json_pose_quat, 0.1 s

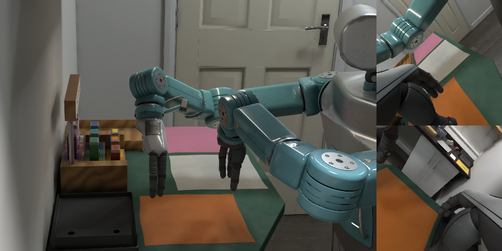R 630 -19 894, 0 0 -100, 7 100 0, 84, tips 15 -2 125, 21 94 126, 4 100 126. L 462 -7 898, 0 0 -100, 7 100 0, 52, tips 15 -13 124, 21 -80 125, 4 -80 125. Base. Camera 797 1111 1416, -19 -93 -32, -98 19 4
{"right": {"position": [0.630, -0.019, 0.894], "rotation": [0.001, 0.037, 0.999, -0.002], "gripper": 0.084, "thumb": [0.015, -0.002, 0.125], "index": [0.021, 0.094, 0.126], "middle": [0.004, 0.100, 0.126]}, "left": {"position": [0.462, -0.007, 0.898], "rotation": [0.002, -0.034, -0.999, -0.001], "gripper": 0.052, "thumb": [0.015, -0.013, 0.124], "index": [0.021, -0.080, 0.125], "middle": [0.004, -0.080, 0.125]}, "base": [0.000, 0.000, 0.000]}

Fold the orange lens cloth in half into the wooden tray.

{"right": {"position": [0.630, -0.019, 0.886], "gripper": 0.065, "thumb": [0.015, 0.008, 0.125], "index": [0.021, 0.083, 0.126], "middle": [0.004, 0.089, 0.126]}, "left": {"position": [0.462, -0.007, 0.889], "index": [0.021, -0.080, 0.126], "middle": [0.004, -0.081, 0.125]}}
